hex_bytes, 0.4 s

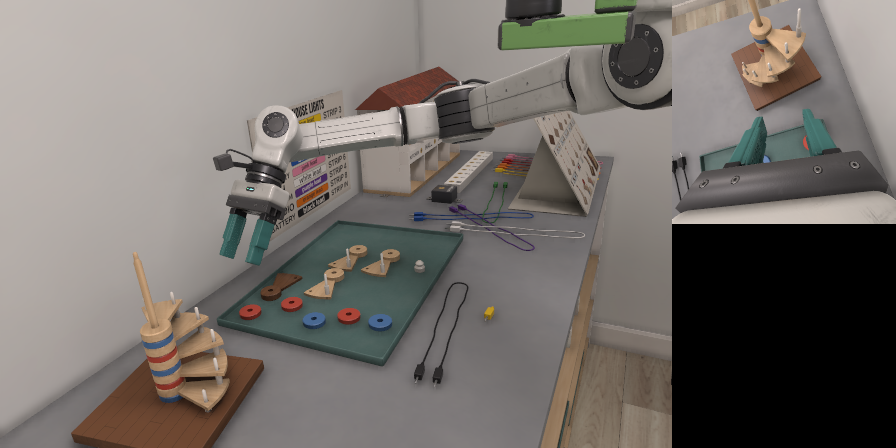R -195 347 754, -35 80 -49, -82 0 58, 52. Base. Camera 509, -4 38 92, 100 10 0

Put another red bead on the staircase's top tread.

36F7DC7E665580BA2C734800800800
